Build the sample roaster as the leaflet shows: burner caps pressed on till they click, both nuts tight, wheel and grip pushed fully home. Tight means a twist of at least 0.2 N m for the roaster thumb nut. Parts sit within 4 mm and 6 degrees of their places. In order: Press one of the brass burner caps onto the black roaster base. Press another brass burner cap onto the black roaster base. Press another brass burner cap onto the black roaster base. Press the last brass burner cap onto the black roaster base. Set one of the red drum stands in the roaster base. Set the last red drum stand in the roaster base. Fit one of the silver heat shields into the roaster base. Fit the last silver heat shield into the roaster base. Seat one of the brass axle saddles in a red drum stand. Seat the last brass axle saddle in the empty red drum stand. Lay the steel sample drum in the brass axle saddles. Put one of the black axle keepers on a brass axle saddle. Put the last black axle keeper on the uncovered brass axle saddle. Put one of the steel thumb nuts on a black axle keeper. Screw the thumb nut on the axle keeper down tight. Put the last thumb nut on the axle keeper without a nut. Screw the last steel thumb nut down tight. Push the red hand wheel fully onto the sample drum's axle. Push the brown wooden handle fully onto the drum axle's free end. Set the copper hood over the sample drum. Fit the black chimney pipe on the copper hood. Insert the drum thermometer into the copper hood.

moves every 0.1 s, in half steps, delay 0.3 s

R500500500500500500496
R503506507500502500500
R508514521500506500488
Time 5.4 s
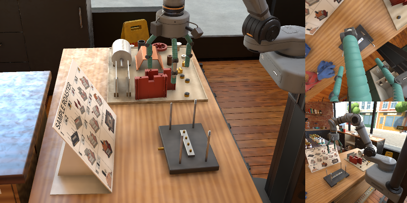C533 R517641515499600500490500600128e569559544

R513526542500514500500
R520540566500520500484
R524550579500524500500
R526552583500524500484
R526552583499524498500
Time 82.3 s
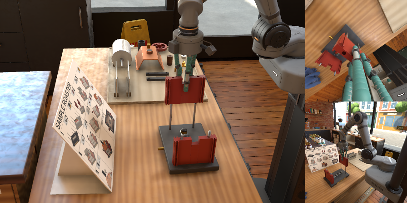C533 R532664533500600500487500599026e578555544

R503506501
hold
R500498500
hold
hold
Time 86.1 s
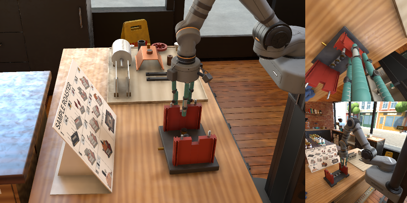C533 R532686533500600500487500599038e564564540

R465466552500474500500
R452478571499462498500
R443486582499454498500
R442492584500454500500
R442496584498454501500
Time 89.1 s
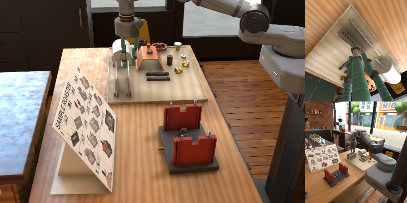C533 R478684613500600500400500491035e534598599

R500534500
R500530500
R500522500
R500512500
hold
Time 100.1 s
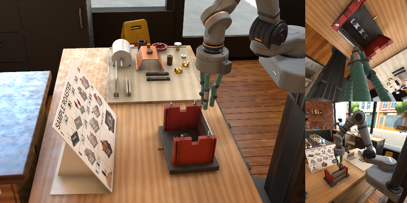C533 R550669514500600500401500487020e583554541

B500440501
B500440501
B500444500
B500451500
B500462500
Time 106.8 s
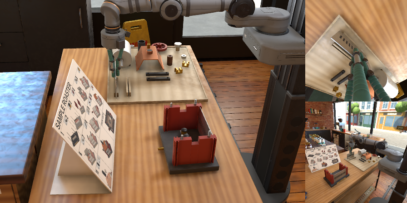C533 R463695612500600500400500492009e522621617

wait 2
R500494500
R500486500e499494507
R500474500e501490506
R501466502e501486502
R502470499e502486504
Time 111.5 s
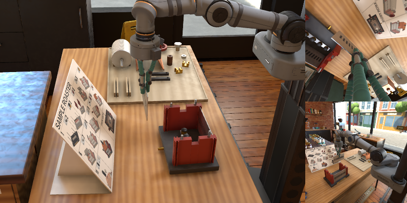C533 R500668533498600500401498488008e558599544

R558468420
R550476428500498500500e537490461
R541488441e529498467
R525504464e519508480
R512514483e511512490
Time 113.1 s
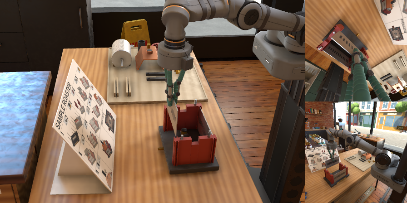C533 R519663506499600499401499487008e574596529

R500508500
R500508500499500498500
R500508500
R500508500
R500508500
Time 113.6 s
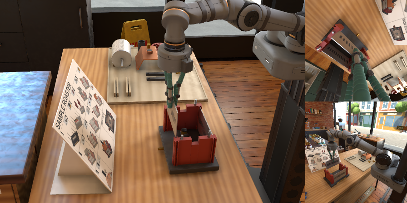C533 R519666507500600499401499487008e574597530

hold
hold
hold
R500514500
R500534500
R500554500
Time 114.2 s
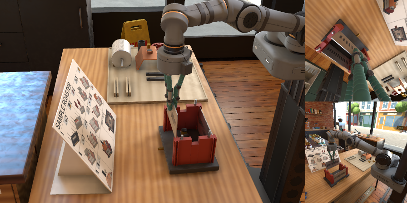C533 R519667507500600499401500487008e574598529

R500568500
R500572500
R500564500e502548499
R501546502
R500528500
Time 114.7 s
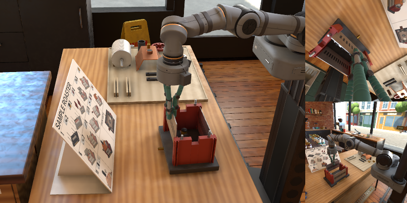C533 R519681507500600499401500487008e574607529

R500516500
R501512502
hold
hold
R500500500
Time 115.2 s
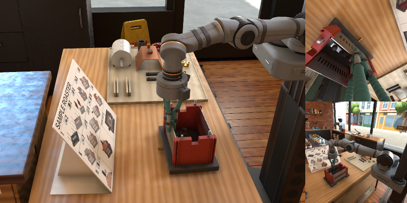C533 R519691507500600499401500487008e574613529

hold
hold
hold
R500500500500500500512
hold
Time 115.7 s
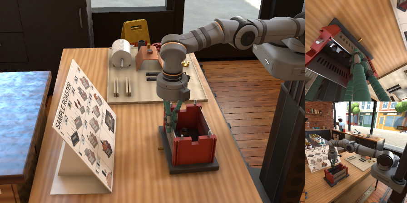C533 R519691507500600499401500487008e574613529

hold
hold
hold
hold
R500498500
R500490500
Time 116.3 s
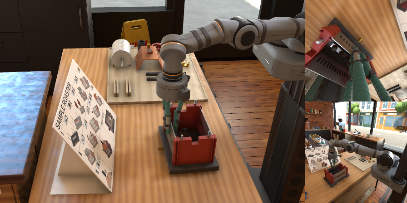C533 R519691507500600499401500487020e574613529

R500480500
R498464501
R500452504
R501446511500502500500
R504448527502506499503
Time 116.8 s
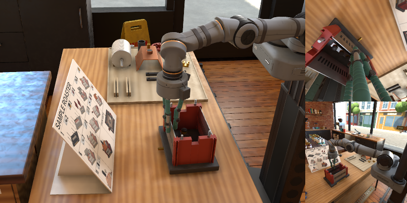C533 R519688507500600499401500487020e574610529

R507456558502510499503
R509468586500514500500e520478548
R512482601499518498500
R513494604501520497500
R511502605502518499500
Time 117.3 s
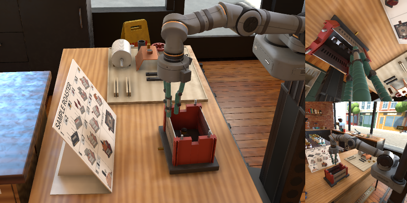C533 R520674516499600499400499493023e577600536

R511506605502518499504
R512508607501520497500
R512510607501520497500e508472556
R511512605502518499500e507458552
R511512605502518499503e500458551
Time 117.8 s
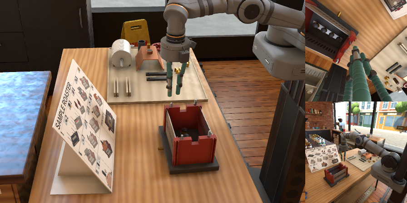C533 R523673545499600499401499510027e582597553

R511510605502520499500e497464550
R511510605502520499500e494470549
R511512605502518499500e485468549
R511512605502518499503e486478551
R511512603500518500500e488490554
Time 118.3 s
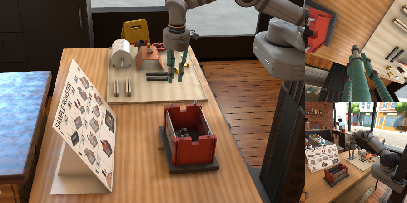C533 R527677575500600499404500529030e583586568

R513512604500518500500e490502555
R511512605500518500500e491514557
R511512605502520499504e489516556
R511516603502520499500e489522556
R511520603500518500500
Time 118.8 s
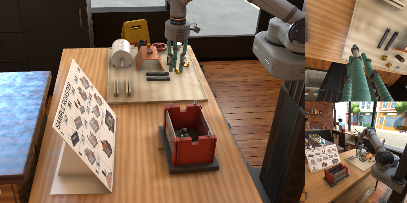C533 R530680604500600499411500545033e579585583

R511520603500518500500
R511526603503518501503
R511534599503518501500
R509538591501516502500
R507544572501512502500e490544549
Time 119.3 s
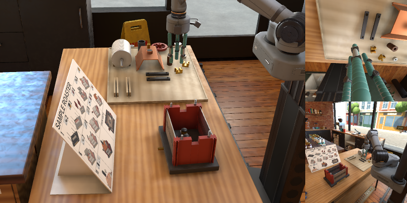C533 R533685633501600499420501561038e575591600

R505544548503508501500
R502538523503504501500
R501528506
R498518501
R500510500
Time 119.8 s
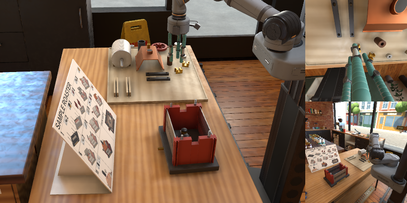C533 R536696653501600499428501569040e571602612

R500504500
hold
R500500500500502500500
hold
hold
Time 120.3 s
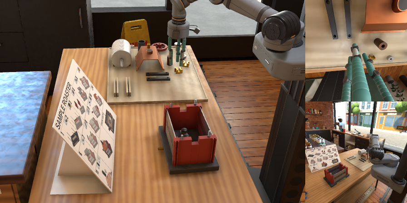C533 R535700653500600500428500570040e571603612

R502506499
R502514499
R502522499500502500500
R502526499
R502528499
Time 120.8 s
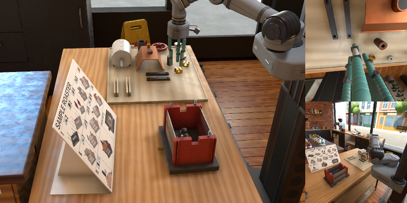C533 R536701653500600500429500570040e571603613

R502524499
R499518498
R500510500
R500504500
hold
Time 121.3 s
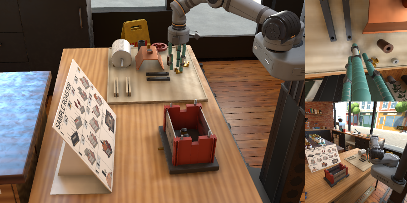C533 R536707652500600500429501571040e571607613

hold
R500500500500500500475
hold
hold
hold
hold
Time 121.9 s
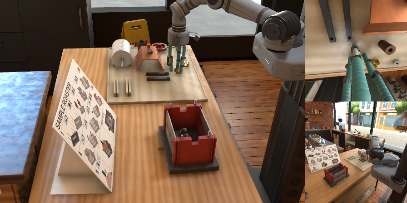C533 R536709652500600500429500571037e571608613

hold
hold
hold
R500494500
R500486500
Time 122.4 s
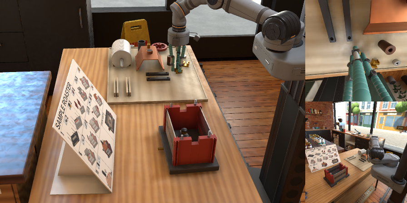C533 R536709652500600500429500571023e571608613

R500478500
R500476500
R500484500
R500492500
hold
